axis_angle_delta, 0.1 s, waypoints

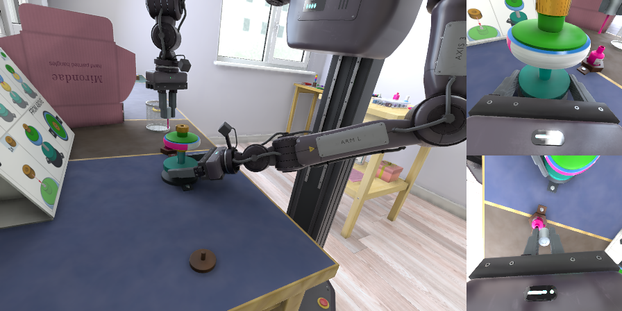R 415 -271 979, -1 5 -100, 98 19 0, 18. L 442 -126 877, 60 -74 -31, -78 -63 0, 90. Base. Camera 720 385 1173, -61 -68 -40, -77 62 12

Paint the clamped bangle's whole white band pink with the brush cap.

right position: -1.8 -1.9 -1.1; rotation: -0.99 0.14 0.04 0.5; gripper: 1.2
left position: 0.0 -0.1 0.0; rotation: 0.07 0.99 -0.09 0.7; gripper: 8.4
base: 0.0 0.0 0.0
